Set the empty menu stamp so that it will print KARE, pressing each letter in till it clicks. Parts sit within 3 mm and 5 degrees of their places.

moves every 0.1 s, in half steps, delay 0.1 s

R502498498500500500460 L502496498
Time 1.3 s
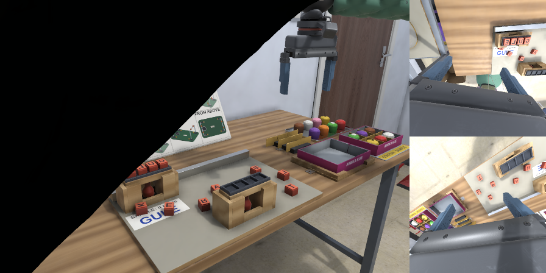C520 R561539429500600500405500469110e685491407 L425536394500600500595500531110e391508275

R492502495500508500460 L502496496
R477510490498522500460 L503496492
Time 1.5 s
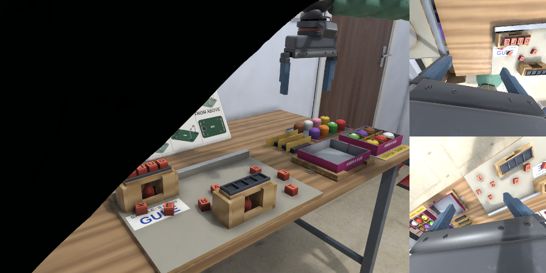C520 R561539429500600500405500470106e685491407 L425536394500600500595500531110e391508275

R447526482494544500460 L501496486
R418544472490568499470 L500498480
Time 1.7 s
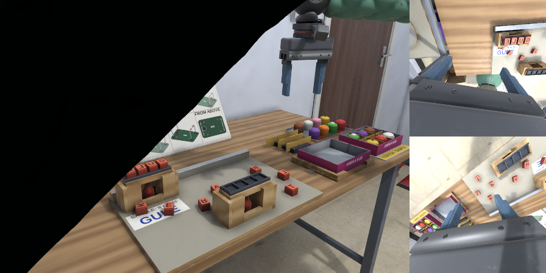C520 R557540428500600499402500480063e683492408 L425536393500600500595500531110e391508274

R394556464488586501500 L498498476
R386558463490592503500 L498496474
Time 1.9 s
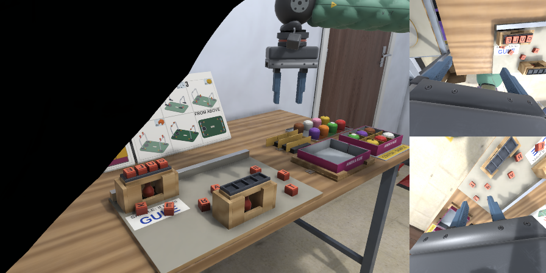C520 R547546425500600494400500508044e674496410 L424536391500600500595500531110e391507272

R382562463490596505500 L500494472
R384560465489596509500 L502494472
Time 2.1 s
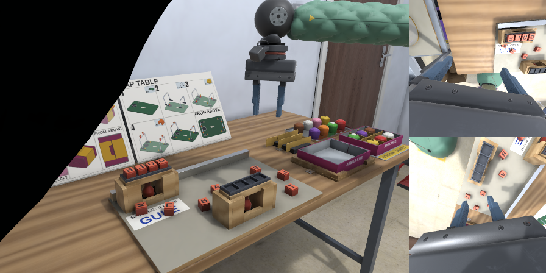C520 R533553421496600491409500542044e664501412 L424536389500600500595500531110e390507270

R384560465491596511500 L502494474
R384558467493596512500 L502496474
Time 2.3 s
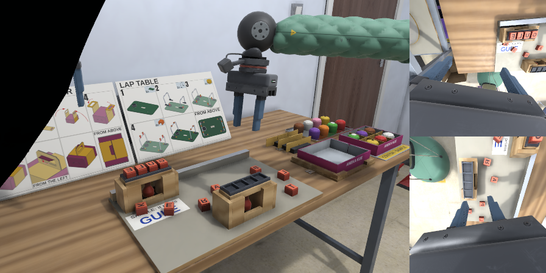C520 R521560418490599489430500571044e655508413 L424536386500600500595500531110e389506267

R380562469495598512500 L500498474
R380562469497598514500 L498498472
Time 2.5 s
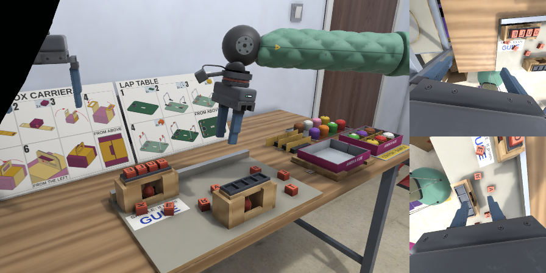C520 R508566415483598492459501591044e646514412 L424536383500600500595500531110e389506265

R384562471501596514500 L498496474
R382564473503598514500 L500494474
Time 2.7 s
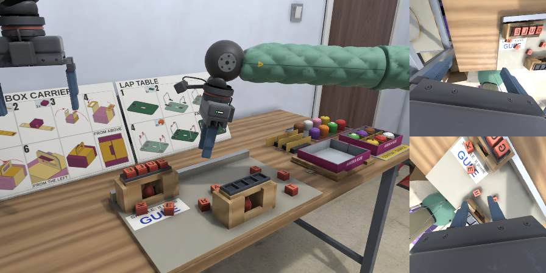C520 R495573412477597498493501600044e637521411 L423537380500600500595500531110e388505262

R386564475505596514500 L500494474
R388566476507598515500 L500496472
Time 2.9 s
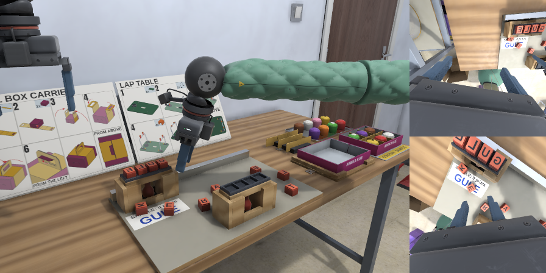C520 R482581409474596507528500596044e626528408 L423536378500600500595500531110e388505259

R401562477509590511500 L500496474
R421552482509574509500 L500496480
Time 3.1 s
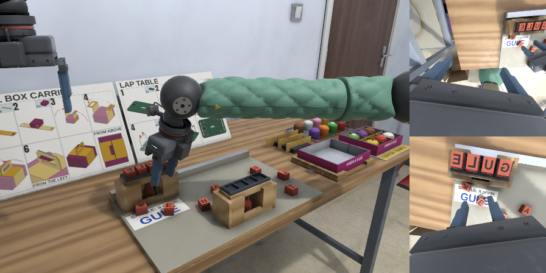C520 R470588406474595519560500580044e614535404 L422536375500600500595500531110e387504256

R447540488508554507500 L503496486
R472526494506536504500 L505496490
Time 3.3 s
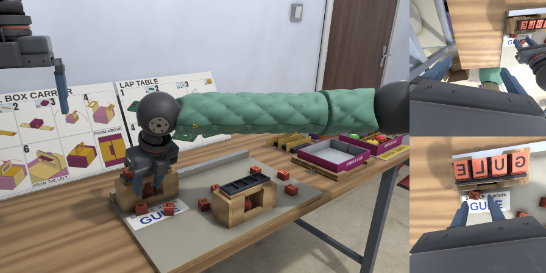C520 R462594405478594527578500563044e603540399 L422536373500600500595500531110e387503254

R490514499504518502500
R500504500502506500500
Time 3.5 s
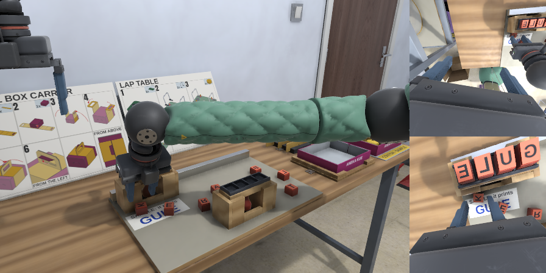C520 R460596404480593531584500554044e598543396 L422536372500600500595500531110e387503253

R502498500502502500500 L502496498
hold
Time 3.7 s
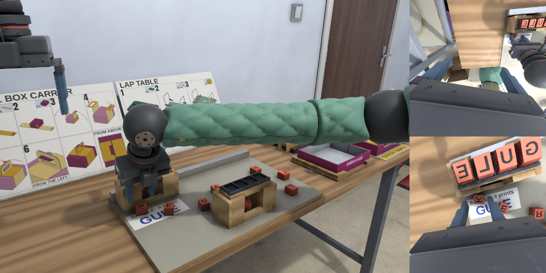C520 R460597404481593531585500553044e597544395 L422536372500600500595500531110e387503253

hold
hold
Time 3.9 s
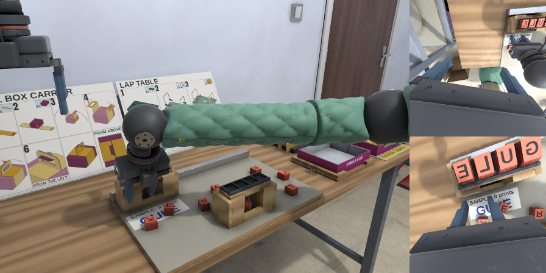C520 R459597404481593532585500553044e597544395 L422536372500600500595500531110e387503253

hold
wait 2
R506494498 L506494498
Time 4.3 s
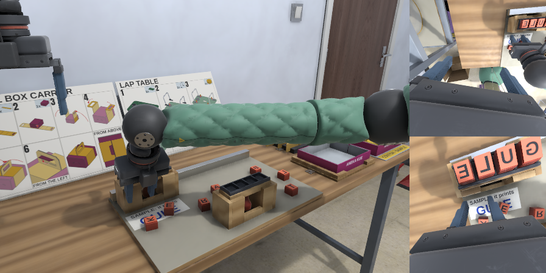C520 R459597404481593532585500553044e597544395 L422536372500600500595500531110e387503253

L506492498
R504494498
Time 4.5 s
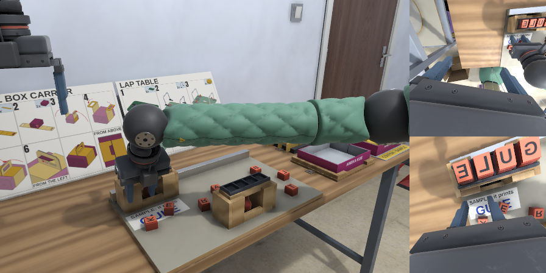C520 R460597404481593532585500553044e597544395 L422536372500600500595500531110e387503253

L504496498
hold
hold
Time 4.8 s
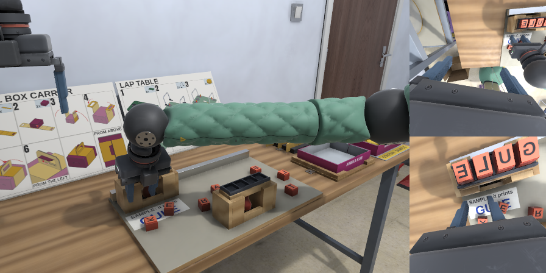C520 R460596404481593532585500553044e597544395 L422536372500600500595500531110e387503253

R504490498
R504478494
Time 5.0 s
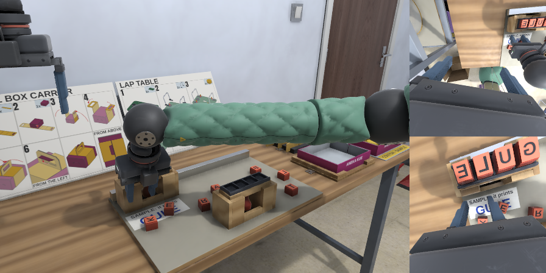C520 R460596404481593532585500553044e597544395 L422536372500600500595500531110e387503253

R514476479492504497500
R530484454483508491500
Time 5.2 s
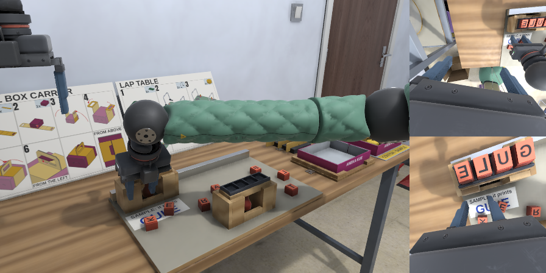C520 R460594404481593532585500552044e597543395 L422536372500600500595500531110e387503253

R536504443471512484500
R534522446460518477500
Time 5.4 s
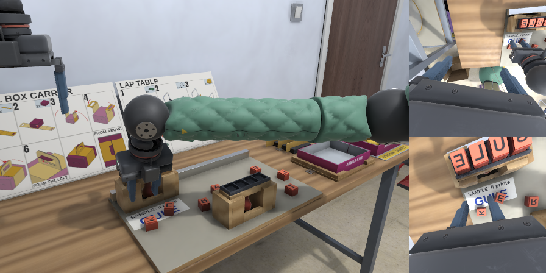C520 R464593398486596525587500549044e598544395 L422536372500600500595500531110e387503253

R523530462461516479500
R514522479471512486500
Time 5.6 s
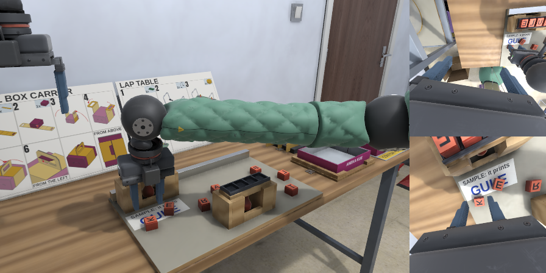C520 R467597393495599510590500543044e596547393 L422536372500600500595500531110e387503253

R507512490484506493500
R504502496494502498500
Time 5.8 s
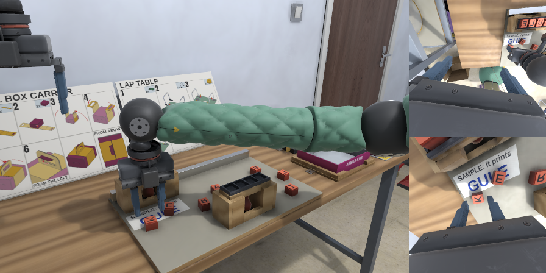C520 R467599391500600501592500540044e595549391 L422536372500600500595500531110e387503253

hold
hold
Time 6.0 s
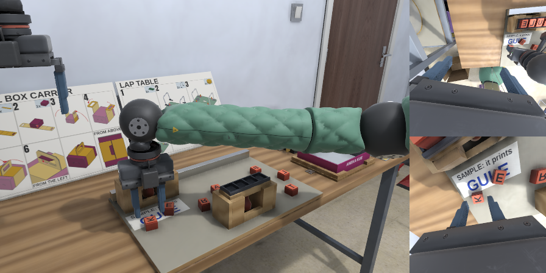C520 R468599391500600500592500540044e594549391 L422536372500600500595500531110e387503253

R502496498500500500500
hold
hold
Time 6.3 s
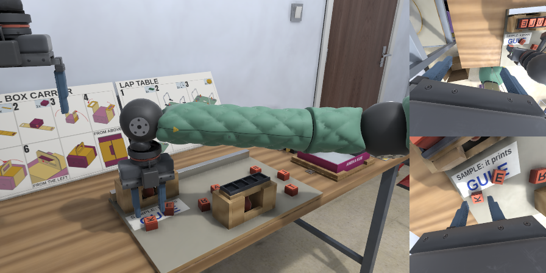C520 R468599391500600500592500540044e594549391 L422536372500600500595500531110e387503253

hold
R502516500
R502532500
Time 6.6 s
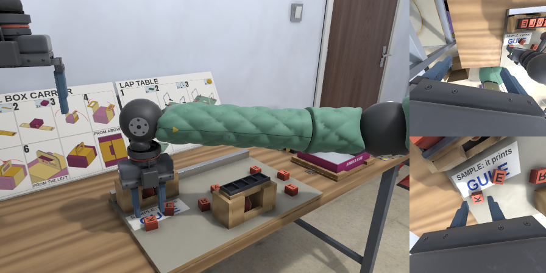C520 R468599391500600500592500540044e594549391 L422536372500600500595500531110e387503253

R502532498
R502518498
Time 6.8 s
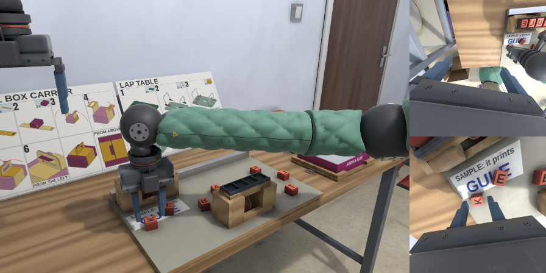C520 R468603391500600500592500540044e594551390 L422536372500600500595500531110e387503253

R502510498
hold
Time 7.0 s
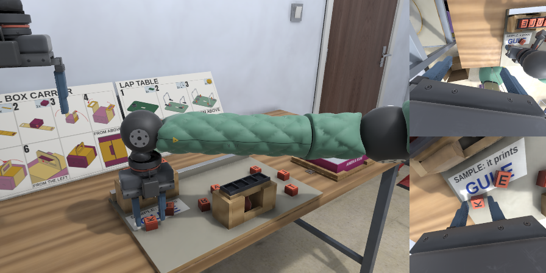C520 R467606391500600500592500540044e594552389 L422536372500600500595500531110e387503253

hold
R502496498500502500460
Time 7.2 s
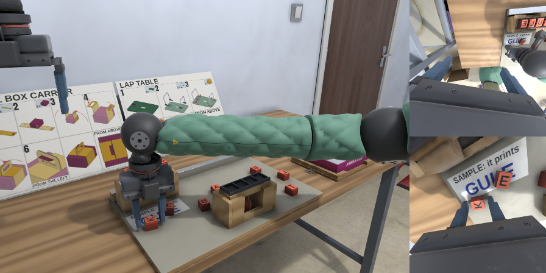C520 R467606391500600500592500540044e594552389 L422536372500600500595500531110e387503253

R502496498500502500460
R502496498500500502460
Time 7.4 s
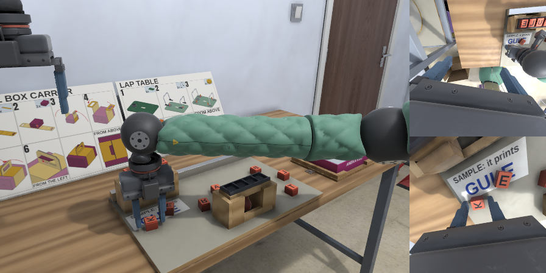C520 R467606391500600500592500539044e594552389 L422536372500600500595500531110e387503253

R502496500500500502463
R502498500500500500500
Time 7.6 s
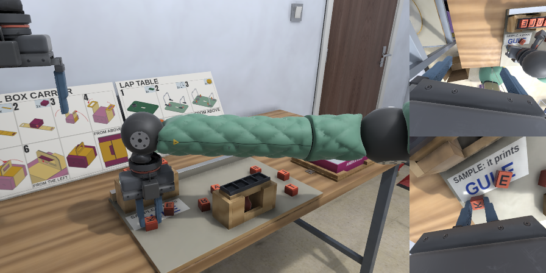C520 R467606391500600500592500539027e595552389 L422536372500600500595500531110e387503253

R502496498
hold
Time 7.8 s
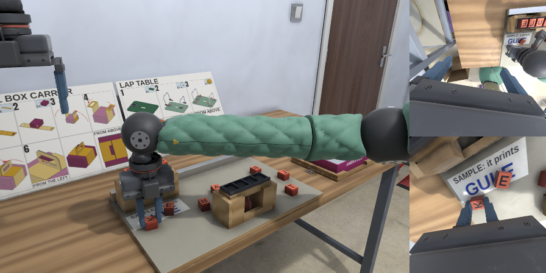C520 R467606391500600500592500539027e594552389 L422536372500600500595500531110e387503253

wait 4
R502498498
hold
hold
R506482498
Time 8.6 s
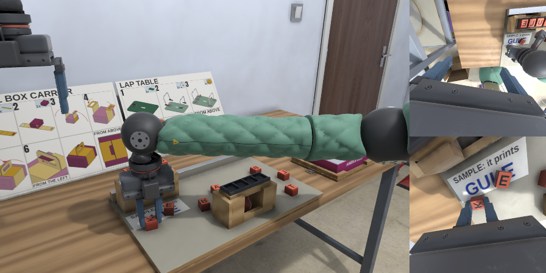C520 R467606391500600500592500539027e594552389 L422536372500600500595500531110e387503253

R514462503500498500500
R539440513500486500500
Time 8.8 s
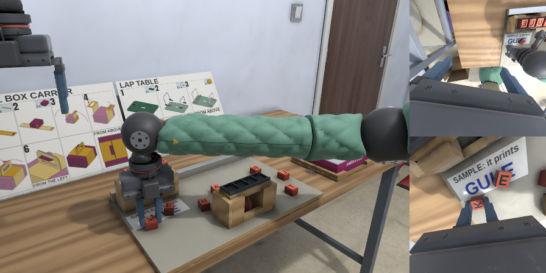C520 R468605391500600500592500539027e595552390 L422536372500600500595500531110e387503253

R567428521500472500500
R590428529500448500500
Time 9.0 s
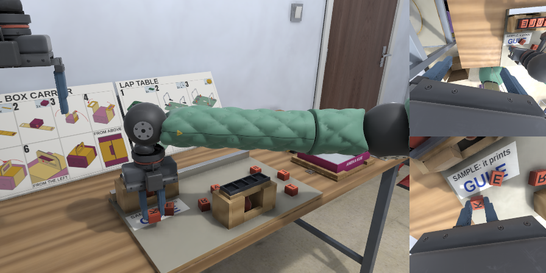C520 R471600392500600500590500543027e598549392 L422536372500600500595500531110e387503253

R600438532498426500500
R604446534498414500500
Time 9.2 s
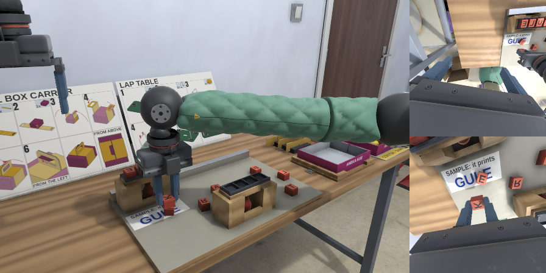C520 R480592395500600500581500558027e607545398 L422536372500600500595500531110e387503253

R610450534500406500500
R614456535500404498500
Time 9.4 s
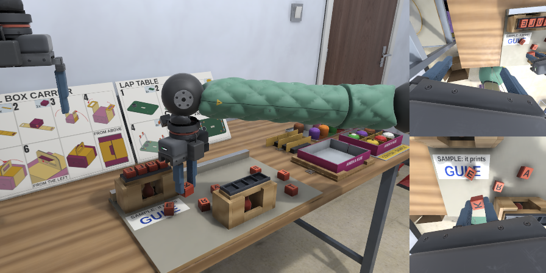C520 R491586399499600500560500580027e617539403 L423536372500600500595500531110e387503253

R614462537500404498500e596452525
R614468537498406500500
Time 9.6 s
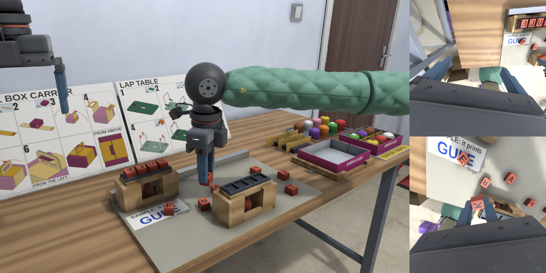C520 R502582402500600500528500596027e629532407 L422536372500600500595500531110e387503253

R614476537498408500500
R600488532500420498500
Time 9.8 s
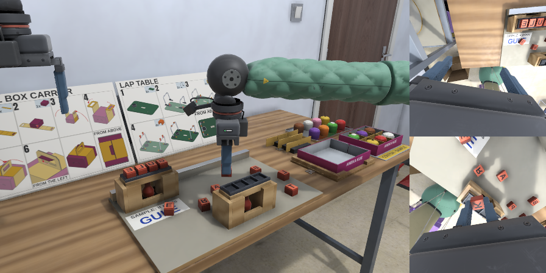C520 R514579406500600500493500600027e641528408 L422536372500600500595500531110e387503253

R580500524500436498500
R551508516500456500500
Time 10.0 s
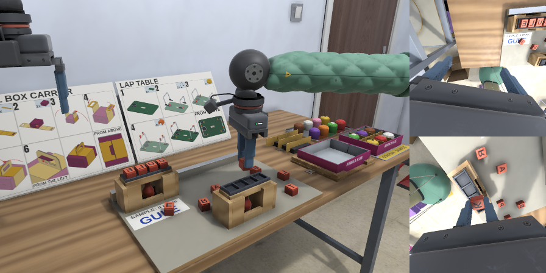C520 R525577410500600500463500593027e652523409 L422536372500600500595500531110e387503253

R525510508500474500500
R510508501500488500500
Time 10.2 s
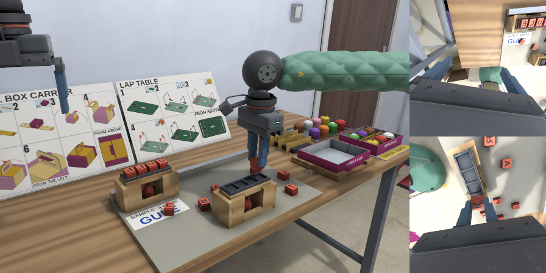C520 R531578412500600500448500585027e658521409 L422536372500600500595500531110e387503253

R504502500500494500500
hold
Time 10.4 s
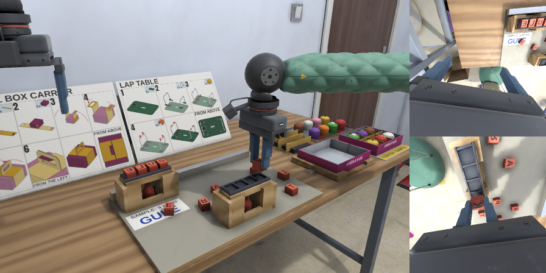C520 R532580412500600500443500582027e659521409 L422536372500600500595500531110e387503253

hold
hold
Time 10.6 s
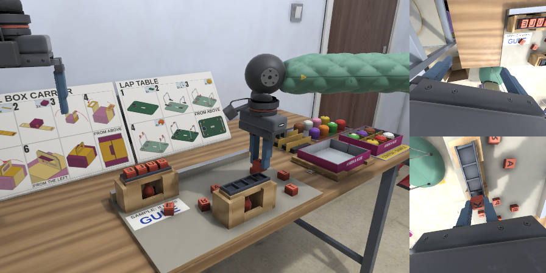C520 R532580413500600500442500582027e659521409 L422536372500600500595500531110e387503253

hold
R502510498
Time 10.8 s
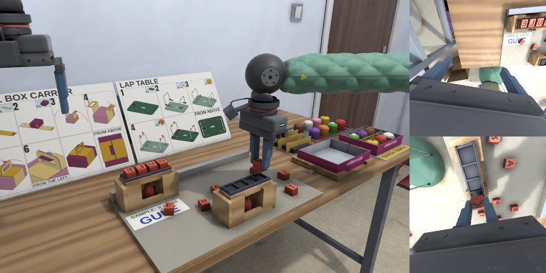C520 R532580412500600500442500582027e659521409 L422536372500600500595500531110e387503253

R502520498
R502522498
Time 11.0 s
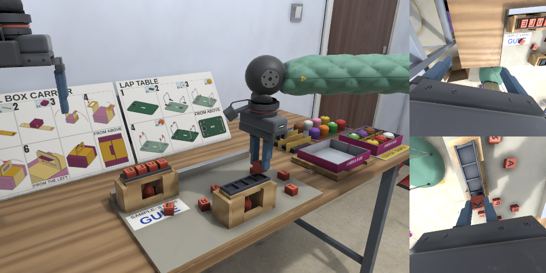C520 R532582412500600500442500582027e659522408 L422536372500600500595500531110e387503253

R502518498
R502516498
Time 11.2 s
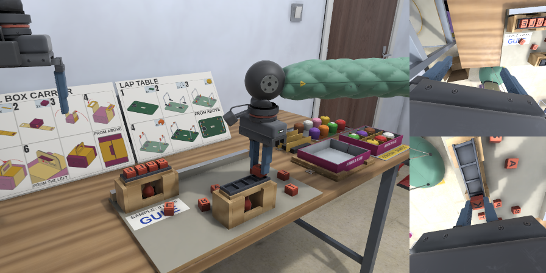C520 R532584412500600500442500582027e659523408 L422536372500600500595500531110e387503253

R502518498
R502518498
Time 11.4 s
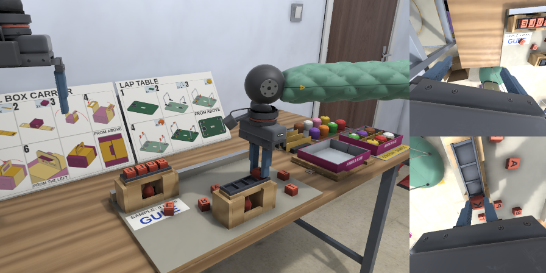C520 R532586412500600500442500582027e659524408 L422536372500600500595500531110e387503253

R502522498
R502526498
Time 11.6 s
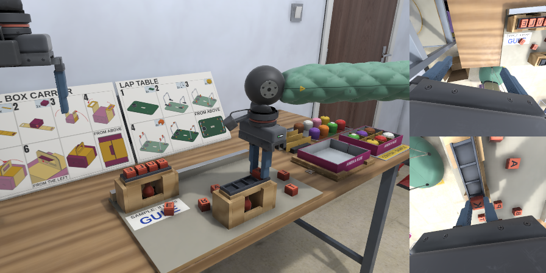C520 R532586412500600500442500582027e658524408 L422536372500600500595500531110e387503253

R502528498
hold
